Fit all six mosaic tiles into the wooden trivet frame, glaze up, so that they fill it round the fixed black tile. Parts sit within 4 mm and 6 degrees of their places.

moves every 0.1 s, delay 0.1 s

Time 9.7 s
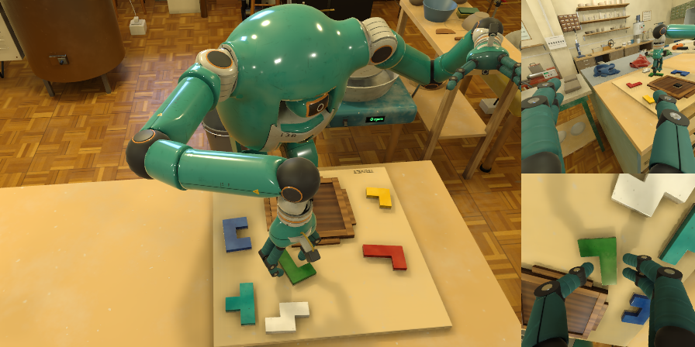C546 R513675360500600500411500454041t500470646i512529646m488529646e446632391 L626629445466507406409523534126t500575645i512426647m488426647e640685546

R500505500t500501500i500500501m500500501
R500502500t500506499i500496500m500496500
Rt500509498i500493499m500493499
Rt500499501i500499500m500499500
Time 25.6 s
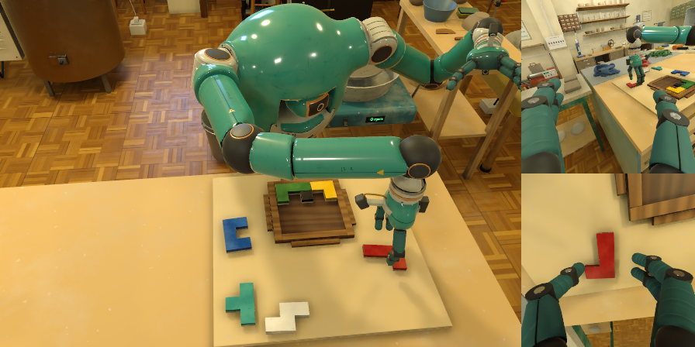C546 R563673369501600500505500600067t500457646i512541646m488541646e491628391 L626629445466507406409523534126t500575645i512426647m488426647e639685546

hold
hold
R500501499t500503500i500497500m500497500
R501504499t500512500i500488500m500488500
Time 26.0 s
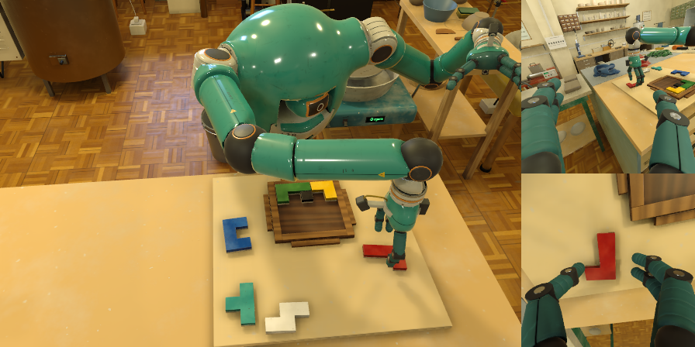C546 R563673369501600500505500600067t500457646i512541646m488541646e492629391 L626629445466507406409523534126t500575645i512426647m488426647e639685546

R501507499i500488500m500488500
R500510500t500512500i500488500m500488500
R500510500t500503499i500498500m500498500
R500508500t500507498i500495499m500495499
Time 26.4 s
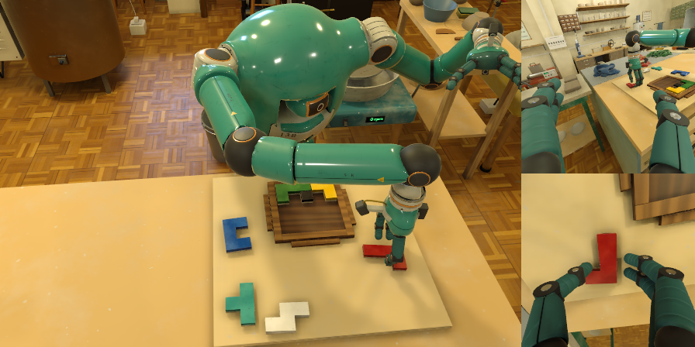C546 R563676369501600500505500600043t500470646i512529647m488529647e492630391 L626629445466507406409523534126t500575645i512426647m488426647e639685546

R500505500t500501500i500499500m500499500
Rt500506499i500495499m500495499
Rt500501501i500498501m500498501
Rt500503500i500497500m500497500
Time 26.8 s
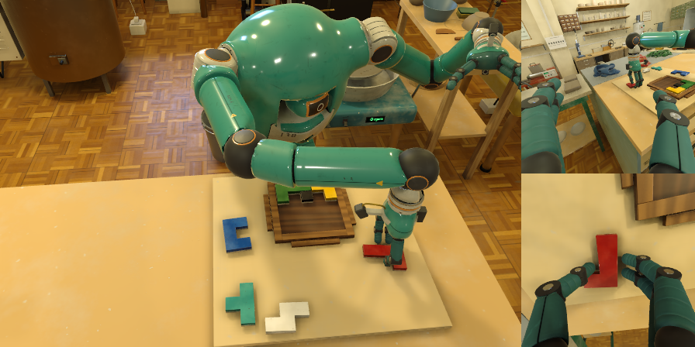C546 R563678369501600500505500600038t500473645i512527646m488527646e492632390 L626629445466507406409523534126t500575645i512426647m488426647e639685546

Rt500502501i500498501m500497501
R500499500t500509500i500490500m500490500
Rt500503500i500498500m500498500
Rt500502500i500497500m500497500
Rt500502499i500498499m500498499
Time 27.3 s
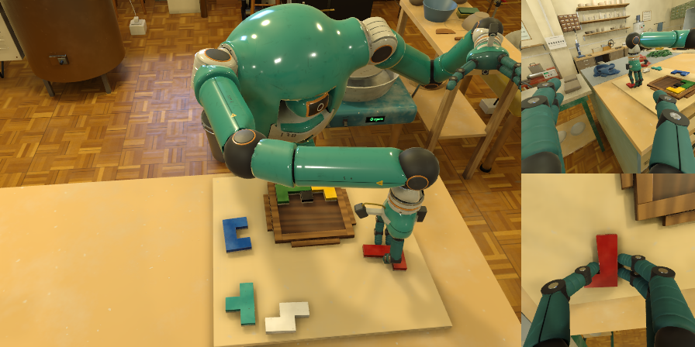C546 R563678369501600500505500600025t500479646i512521647m488521647e492631390 L626629445466507406409523534126t500575645i512426647m488426647e639685546

Rt500508498i500493498m500493498
Rt500512496i500490497m500490497
Rt500513495i500490497m500489497
R500498500i500490497
R500490500500501501500
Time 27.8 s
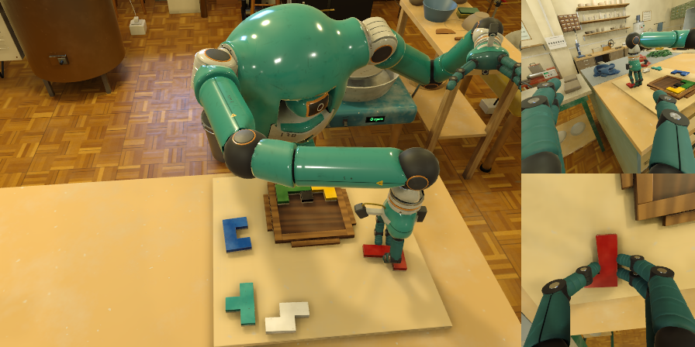C546 R563678369501600500505500600022t500481645i512519646m488519646e492631390 L626629445466507406409523534126t500575645i512426647m488426647e639685546

R499481502500503501500
R493478508500514500500t500512496
R485480515500526500500e483489496
R480485519500534501500e476491496
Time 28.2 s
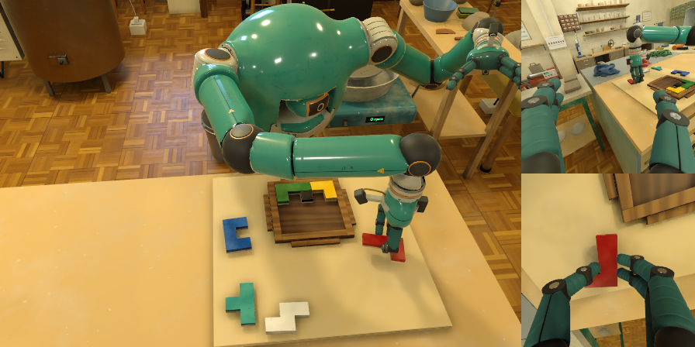C546 R561670371500600500520500598022t500481645i512519646m488519647e491628391 L626629445466507406409523534126t500575645i512426647m488426647e639685546

R478490520500538501500e475493496
R479494521500539500500
R479498521500539500500
R479499521500538500500
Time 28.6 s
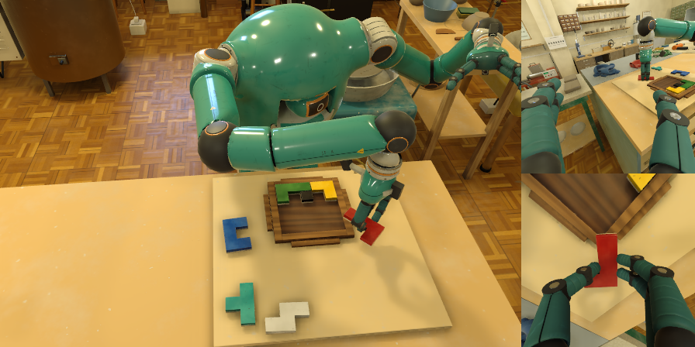C546 R552667380500600499570501572022t500481645i512519646m488519647e481625389 L626629445466507406409523534126t500575645i512426647m488426647e639685546

R479501521500538500500
R481504518500534499500
R484506516500529499500
R488510512500522500500
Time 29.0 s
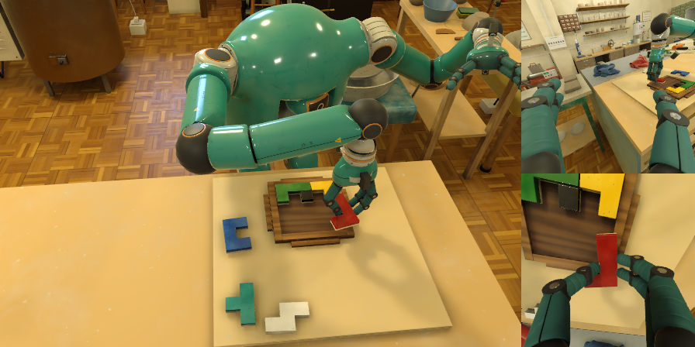C546 R543668389501600499596500527022t500481645i512519646m488519647e471626388 L626629445466507406409523534126t500575645i512426647m488426647e639685546

R493512507501514500500e492501500
R497508503501507500500
hold
hold
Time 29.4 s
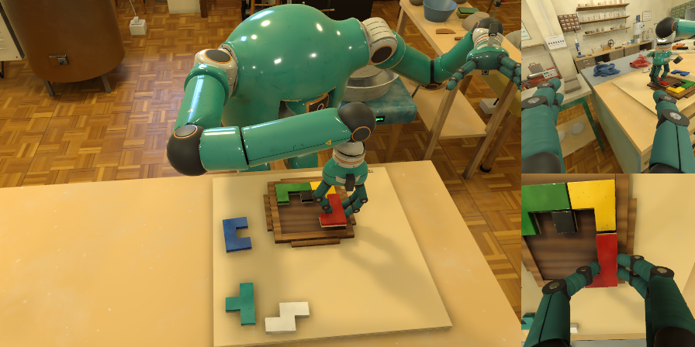C546 R540672391500600499600500508022t500481645i512519646m488519647e467627388 L626629445466507406409523534126t500575645i512426647m488426647e640685546

hold
R499501500
R498502500499501500500
R499503500
R500504500
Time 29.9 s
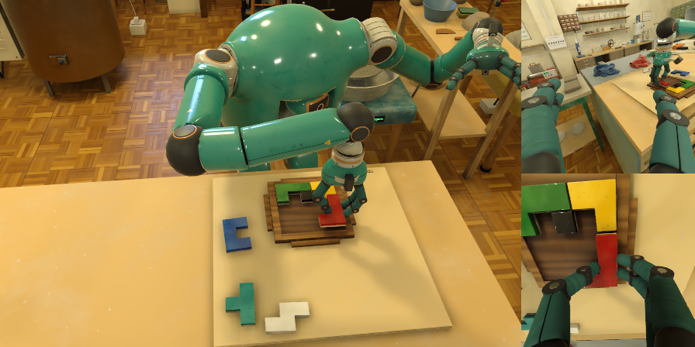C546 R540672391501600498600500508022t500481645i512519646m488519647e466627388 L626629445466507406409523534126t500575645i512426647m488426647e640685546

R500505501
R499506503
R499505503500499500500
R500504501
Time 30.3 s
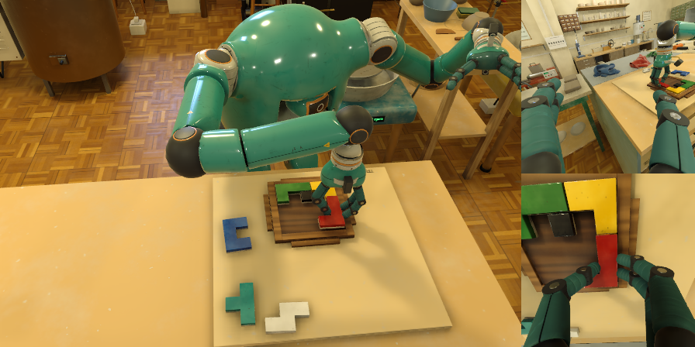C546 R540674392500600498600500508022t500481645i512519646m488519647e466628388 L626629445466507406409523534126t500575645i512426647m488426647e640685546

R501502499
R502501498
hold
hold
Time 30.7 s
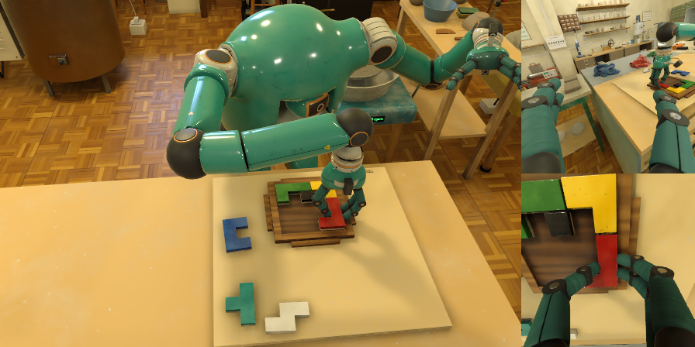C546 R540675392501600498600500508022t500481645i512519646m488519647e466628387 L626629445466507406409523534126t500575645i512426647m488426647e640685546

hold
R500500499500499500500t500506498i500495499m500495499
Rt500499500i500499500m500499500
R500500500t500498500i500502500m500502500
Rt500498500i500503500m500503500
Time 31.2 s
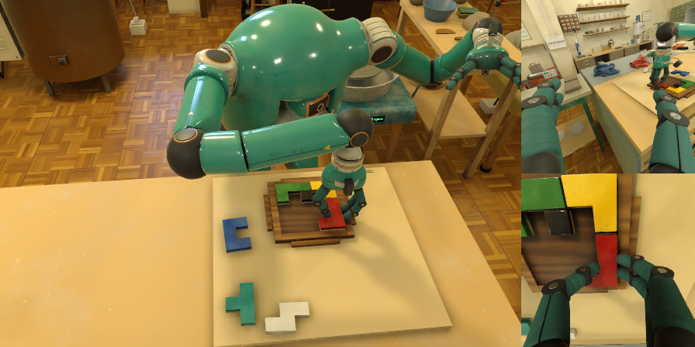C546 R540675392501600498600500509024t500479645i512520646m488520647e466628387 L626629445466507406409523534126t500575645i512426647m488426647e640685546

R500499500t500497500i500505500m500505500
R500497500t500493500i500509500m500509500
R500489500500501500500t500485500i500516500m500516500
R498482498500504498500t500479500i500520500m500520500
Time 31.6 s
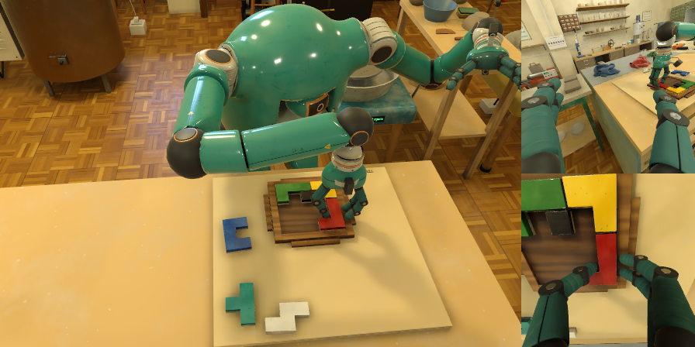C546 R540674392501600498600500509035t500474646i512526647m488526647e466628387 L626629445466507406409523534126t500575645i512426647m488426647e640685546

R492479492496514494500
R485481486492525490500
R480485483490531487500
R479490482490534486500
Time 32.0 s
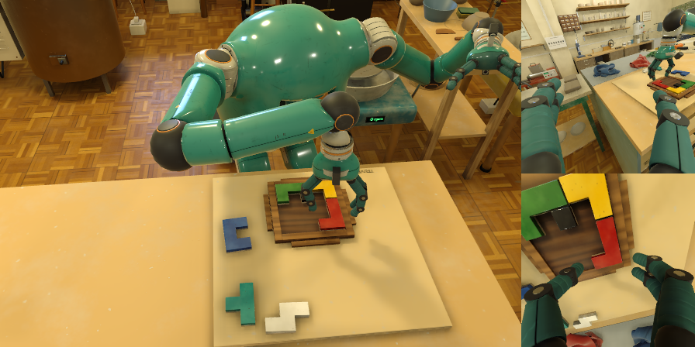C546 R536666387510599489598488483071t500455646i512543647m488543647e459624388 L626629445466507406409523534126t500575645i512426647m488426647e640685546

R479494481492535485500
R479495481493536484500e463498511
R478497480495536484500e466498512
R478498480497536483500e469499513
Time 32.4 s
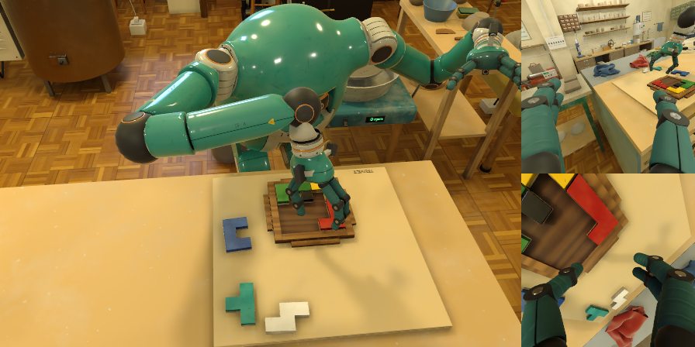C546 R527663378521592469570463439072t500455645i512544647m488544647e443623393 L626628445466507406409523534126t500575645i512426647m488426647e639685546

R477499479499536483500e473500513
R478499479501536484500
R478499478503536485500
R478500477506536485500
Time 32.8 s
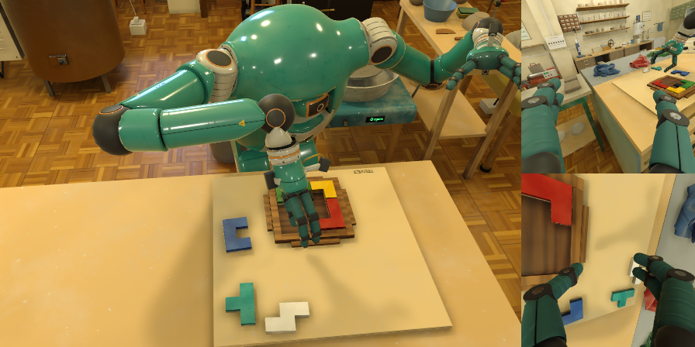C546 R517662369523587456518452414072t500455645i512544647m488544647e431623398 L626629445466507406409523534126t500575645i512426647m488426647e640685546

R477501477508536486500
R477501477510536488500
R478502477513536490500
R479503477514536491500e502499499
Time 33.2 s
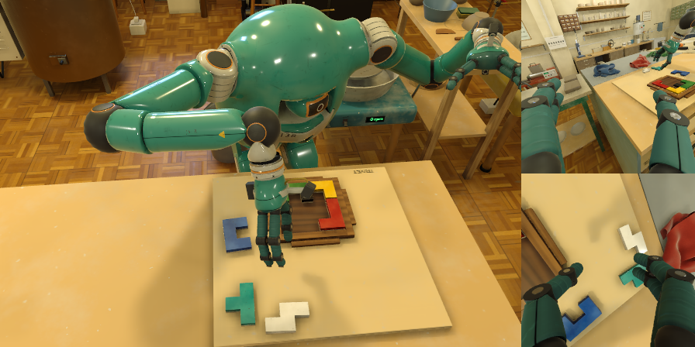C546 R507662358516589457461466414072t500455645i512544647m488544647e426624401 L626629445466507406409523534126t500575645i512426647m488426647e640685546

R480504477515536493500e505498497
R480504477516535494500
R480506478517535496500
R480508479517535498500
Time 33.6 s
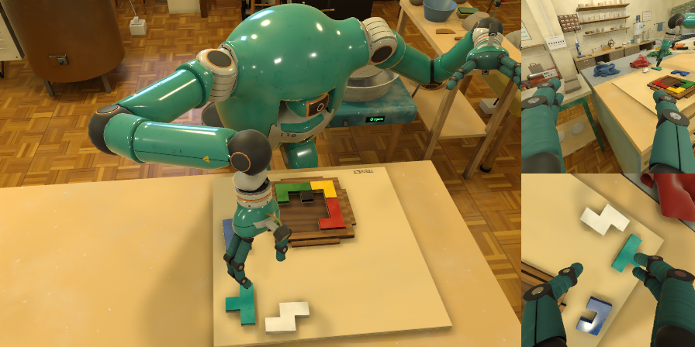C546 R497664349508596474418491443072t500455645i512544647m488544647e428624399 L626629445466507406409523534126t500575645i512426647m488426647e639685546

R482509480516532500500
R484511482514528501500
R489515487510521501500
R492517492506514501500
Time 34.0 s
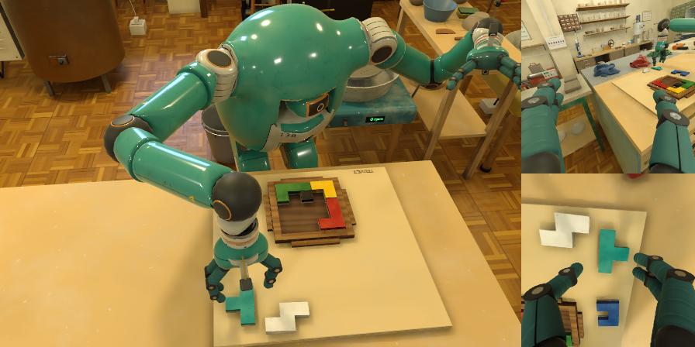C546 R490668342502600494402500480072t500455645i512544647m488544647e436627395 L626629445466507406409523534126t500575645i512426647m488426647e639685546

R496512496503507501500
hold
hold
hold
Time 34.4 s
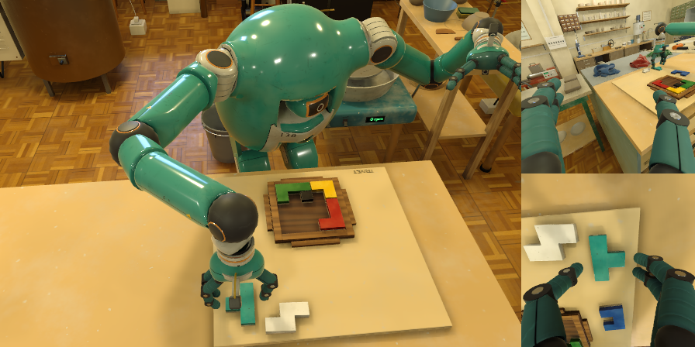C546 R488673340500600500400500494072t500455645i512544647m488544647e438629393 L626629445466507406409523534126t500575645i512426647m488426647e639685546

R500506500t500501500i500499500m500499500
R499512500t500505500i500496500m500496500
R499513500t500503500m500497500
R500509500t500504500i500497500
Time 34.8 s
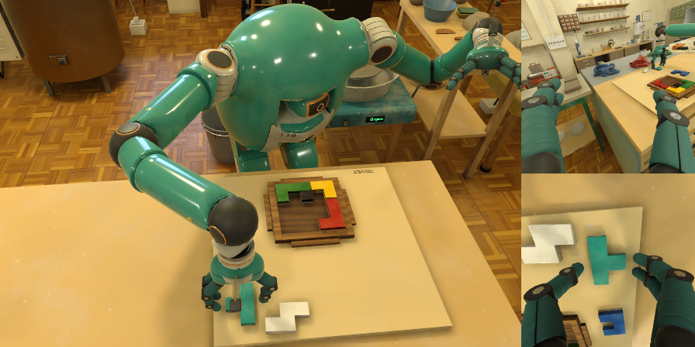C546 R488676340500600500400500494068t500457645i512542647m488542647e438630394 L626629445466507406409523534126t500575645i512426647m488426647e639685546

Rt500509499i500493499m500493499
R500501500t500503500i500498500m500498500
Rt500499500
hold
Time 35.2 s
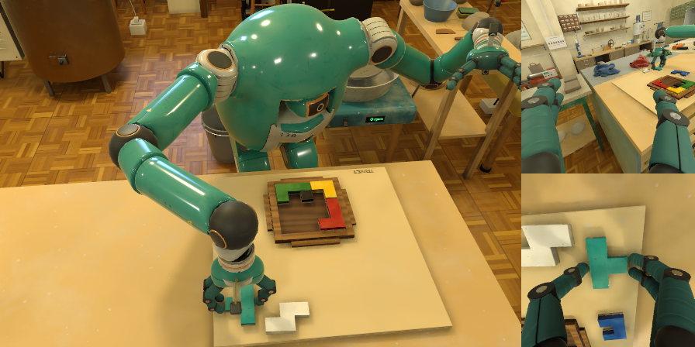C546 R488678340500600500400500494058t500463645i512537646m488538646e438631394 L626629445466507406409523534126t500575645i512426647m488426647e639685546

Rt500505500i500496500m500496500
Rt500505500i500495500m500495500
Rm500495500
Rt500505500i500495500m500495500
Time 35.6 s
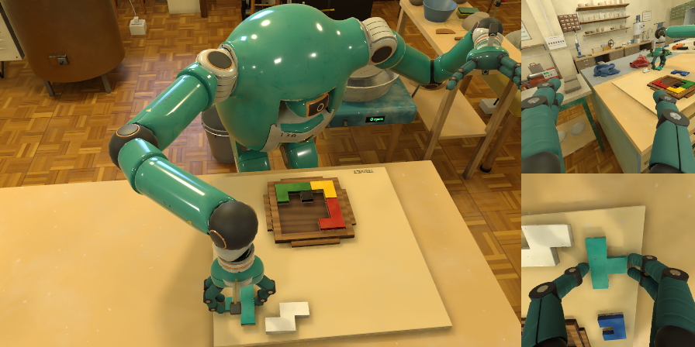C546 R488678340500600500400500494054t500464645i512535646m488535647e437631394 L626629445466507406409523534126t500575645i512426647m488426647e639685546

Rt500501500i500500501m500495500
Rt500502500i500498500m500498500
Rt500507499i500494499m500495499
Rt500513497i500490498m500491498
R500499500t500514497i500490498m500490498
R501490500500498500500t500515497i500489498m500489498
R502480502500495500500t500514497
R506480510499482499500
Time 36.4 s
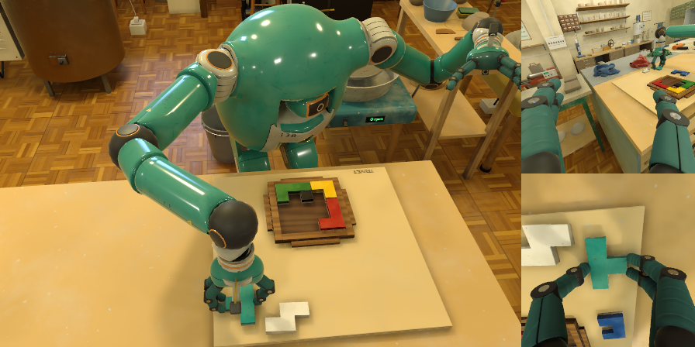C546 R488676340500600500400500492050t500466645i512533646m488533647e438630394 L626629445466507406409523534126t500575645i512426647m488426647e639685546

R509485518500469500500e494491504
R511489521500462500500
R512492522500460500500
R512495523500459500500
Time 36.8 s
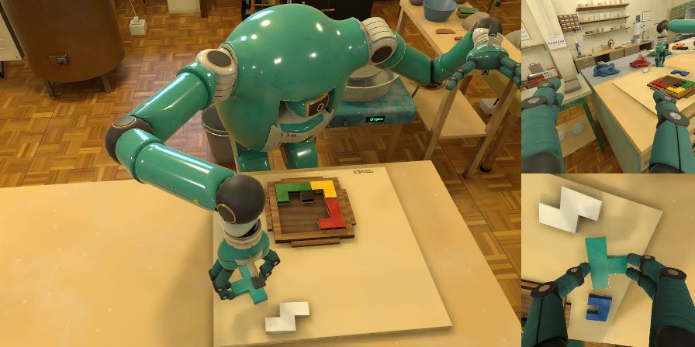C546 R492669346501600499411500454050t500467645i512533646m488533647e436627395 L626629445466507406409523534126t500575645i512426647m488426647e639685546

R512496523501459500500
R512497522501459500500
R513497522500459500500
R513497523500459500500e500497500
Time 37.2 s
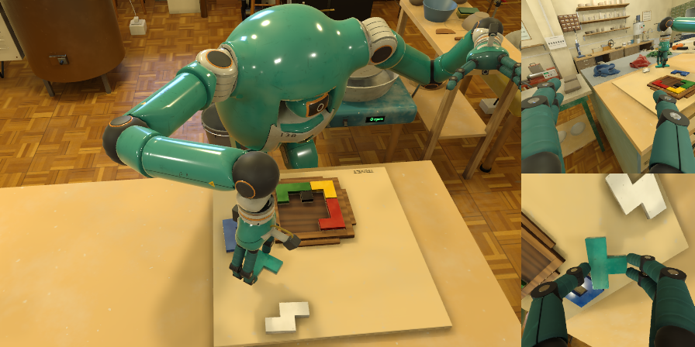C546 R497667356501600499455500411050t500467645i512533646m488533647e435627395 L626629445466507406409523534126t500575645i512426647m488426647e639685546

R513498523501459500500e501497500
R513499522501459500500
R513499522500459500500
R512499523500459500500
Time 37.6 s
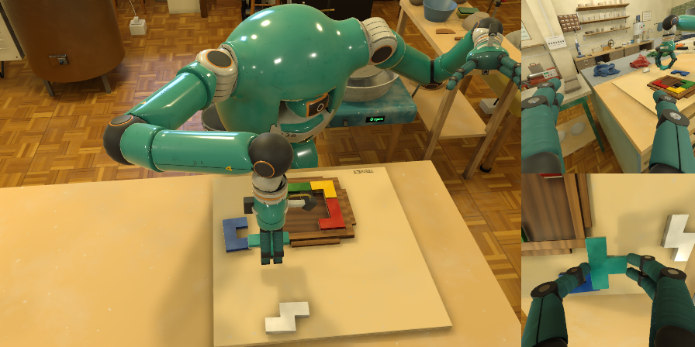C546 R503667366501600499516499401050t500467645i512533646m488533647e436627395 L626629445466507406409523534126t500575645i512426647m488426647e640685546

R512500523501460500500
R513500522501460500500
R513501522500459500500e507501497
R512502523500459500500e507502497
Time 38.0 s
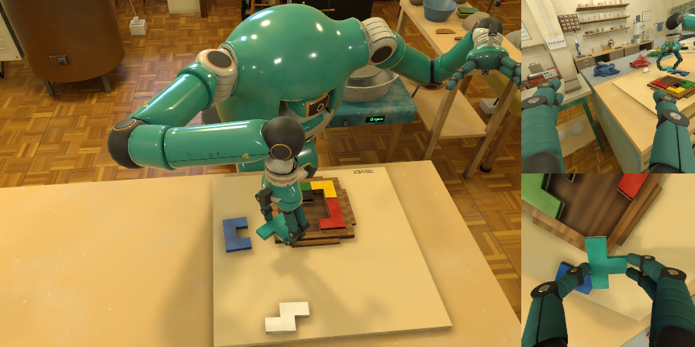C546 R508667376501600499571499429050t500467645i512533646m488533647e438628394 L626629445466507406409523534126t500575645i512426647m488426647e640685546

R512502522500460500500e507502497
R511504520501463500500
R510505518501467500500e508500497
R508509514501474500500e504495499
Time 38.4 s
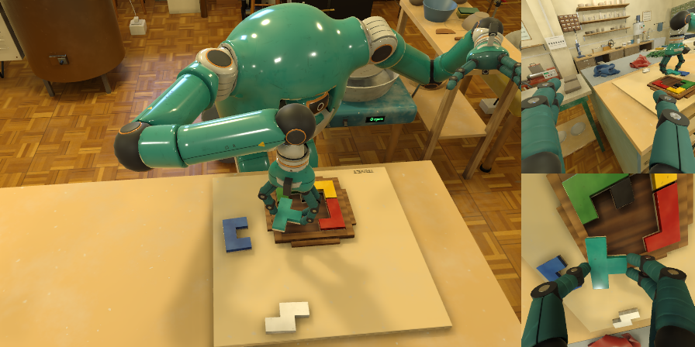C546 R514668386501600499598499481050t500467645i512533646m488533647e441629392 L626628445466507406409523534126t500575645i512426647m488426647e639685546

R505509510500483500500
R502505505500491500500
hold
R501500500500500499500
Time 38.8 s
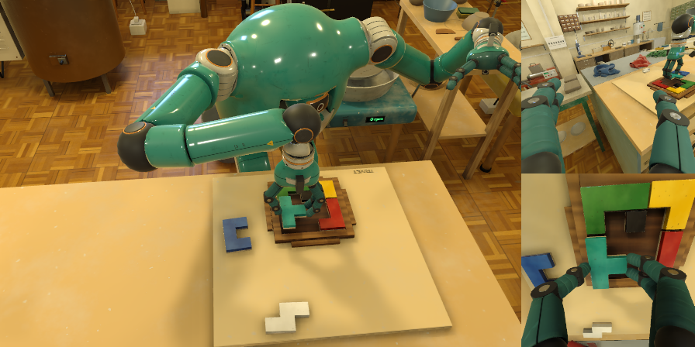C546 R516671390500600500599500510050t500467645i512533646m488533647e443628392 L626629445466507406409523534126t500575645i512426647m488426647e639685546

hold
hold
R499501500
R499502500499500500500
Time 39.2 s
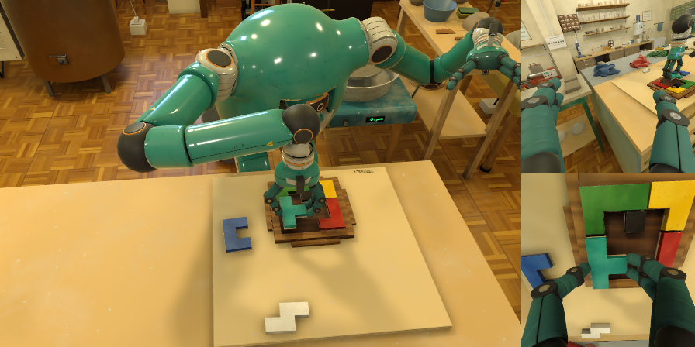C546 R516671390501600500599499510050t500467645i512533646m488533647e442629392 L626629445466507406409523534126t500575645i512426647m488426647e639685546

R499504500
R500505500
R500505501
R500505502500501500500
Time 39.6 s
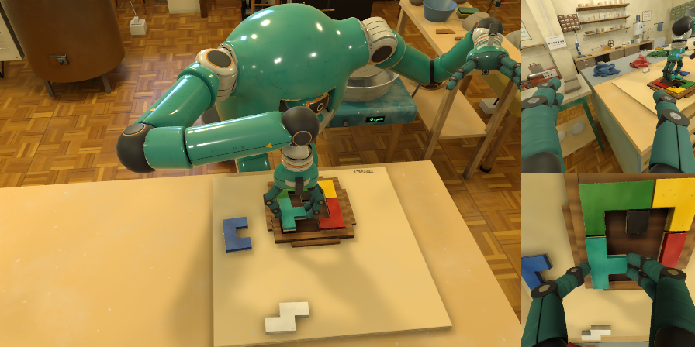C546 R516673390501600499599499510050t500467645i512533646m488533647e442629392 L626629445466507406409523534126t500575645i512426647m488426647e639685546

R500505502
R500504501
R499502499
R498501498
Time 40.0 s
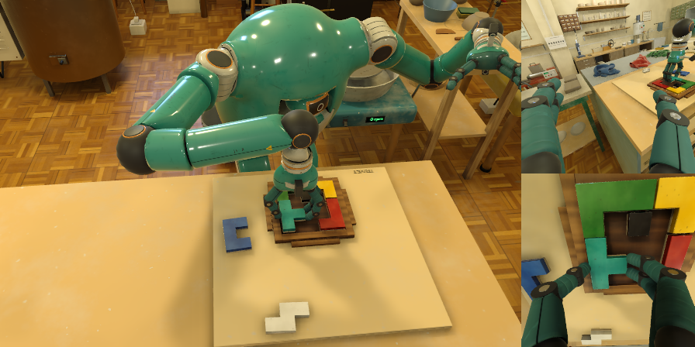C546 R516675391501600499600499509050t500467645i512533646m488533647e442630392 L626629445466507406409523534126t500575645i512426647m488426647e639685546

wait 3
Rt500507499i500494499m500494499
Rt500499500i500499500m500499500
Rt500498500i500502500m500502500
Rt500497500i500503500m500503500
R500499500t500497500i500504500m500504500
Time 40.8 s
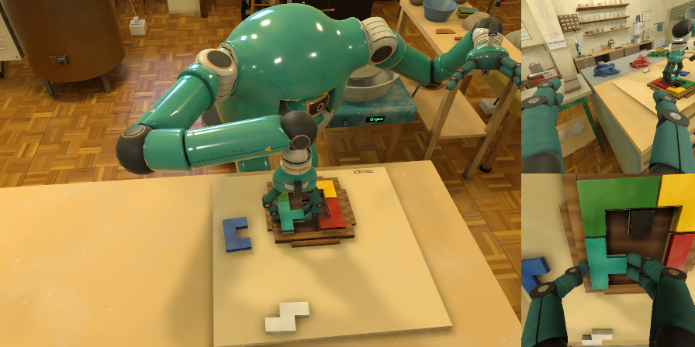C546 R516675390501600499600499509053t500464645i512534647m488534647e441630392 L626629445466507406409523534126t500575645i512426647m488426647e639685546

R500497500t500492500i500508500m500508500
R500490499t500491500i500508500m500509500
R500482498498502499500m500507500
R499478490493509495500
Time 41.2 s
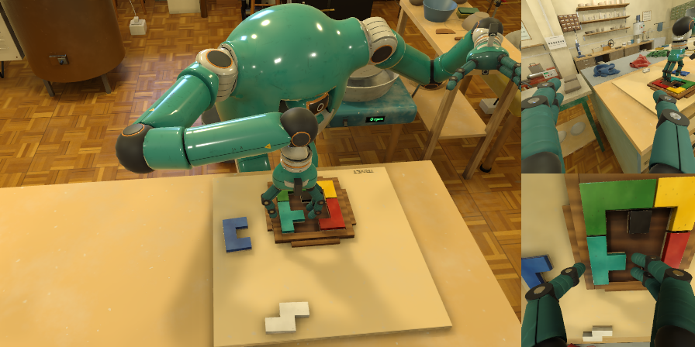C546 R516672390501600499600499509068t500457645i512542647m488542647e441630392 L626629445466507406409523534126t500575645i512426647m488426647e639685546

R497478481487517491500i500502500
R495483474483522487500
R495489470482526485500
R495494465484529483500
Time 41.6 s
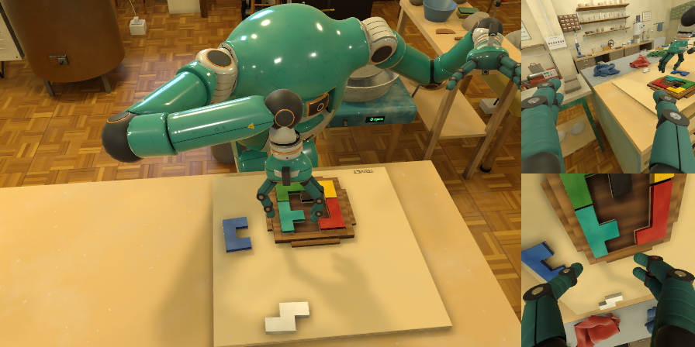C546 R514664381513596476597483484073t500455645i512544647m488544647e435625395 L626629445466507406409523534126t500575645i512426647m488426647e639685546

R495496461487531482500
R494498457494533483500e491503505
R495499453502534485500e501503499
R495502452510535489500
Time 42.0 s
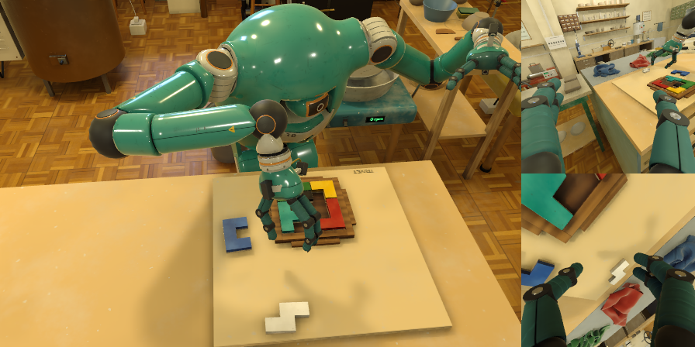C546 R512662362519588456572457445073t500455645i512544647m488544647e428626399 L626629445466507406409523534126t500575645i512426647m488426647e639685546

R496503455516533493500
R497506460520529497500
R497507465521526500500
R497509469520523502500
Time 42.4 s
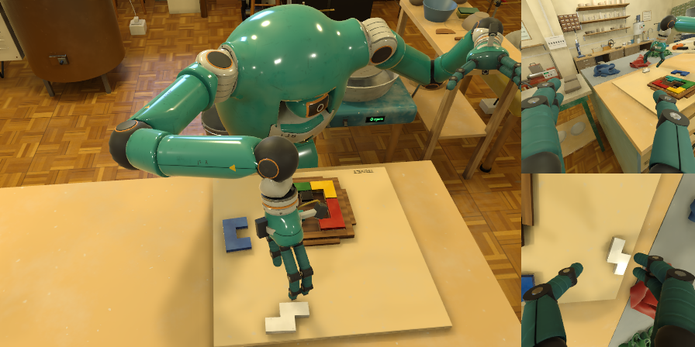C546 R510664344509596473533471410073t500455645i512544647m488544647e438629393 L626629445466507406409523534126t500575645i512426647m488426647e640685546

R498511472519521503500
R498516479515516503500
R499519487509510503500
R499514493504505502500
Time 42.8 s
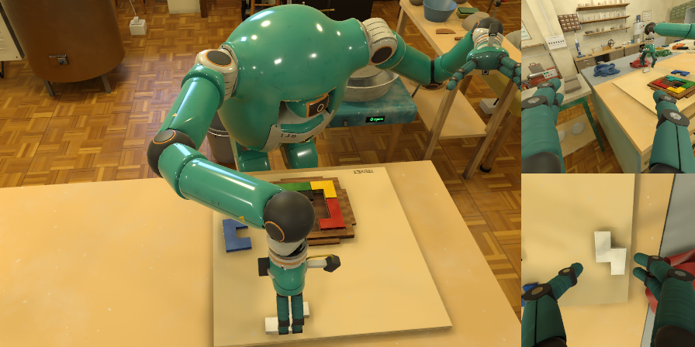C546 R509670334502600498507498400073t500455645i512544647m488544647e457630388 L626629445466507406409523534126t500575645i512426647m488426647e640685546

R499505497
hold
hold
R500507500t500502500i500498500m500499500
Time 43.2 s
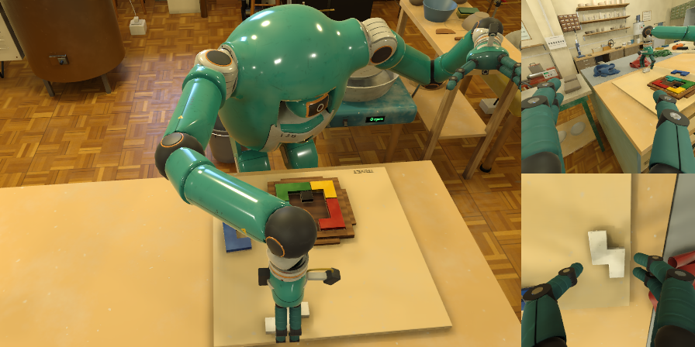C546 R509673333500600500504500400073t500455645i512544647m488544647e460631388 L626629445466507406409523534126t500575645i512426647m488426647e640685546

R500513500t500505500i500495500m500495500
R500513500499500500500t500502500i500499500m500499500
R500508500t500506500i500496500m500495500
R500504500t500501500i500499500m500499500
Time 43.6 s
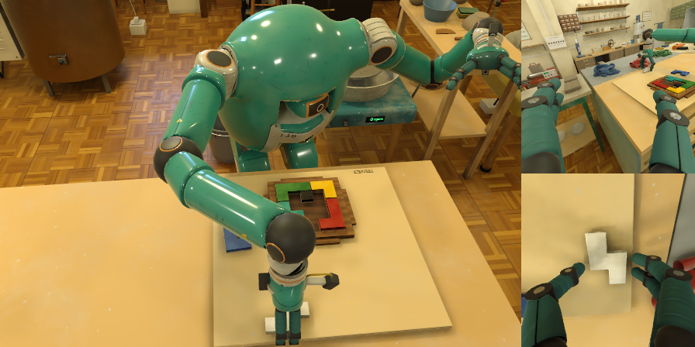C546 R509677333500600499504499400067t500458645i512541647m488542647e459633388 L626629445466507406409523534126t500575645i512426647m488426647e640685546

Rt500507500i500495500m500495500
Rt500501500i500499500m500499500
Rt500499500
Rt500504500i500496500m500496500
Ri500495500m500495500
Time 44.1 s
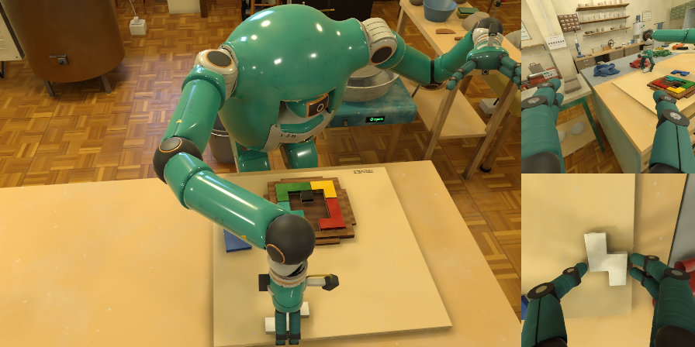C546 R509678333500600499504499400061t500461646i512539647m488539647e459634388 L626629445466507406409523534126t500575645i512426647m488426647e640685546

hold
Rt500505500i500495500m500495500
Rt500501500i500495500m500495500
Rt500502500i500498500m500498500
Rt500507498i500495499m500495499
Rt500513497i500492498m500492498
R500499500t500515497i500491498m500490498
